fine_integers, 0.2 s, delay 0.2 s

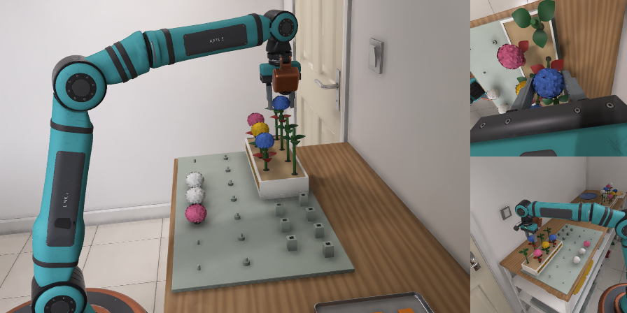R 725 245 203, 0 0 -100, 100 7 0, 52. Camera 572 -1054 595, 1 92 -39, 100 -3 -7
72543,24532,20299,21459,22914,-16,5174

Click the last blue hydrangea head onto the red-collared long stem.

72526,24472,20750,21458,22915,-37,4541
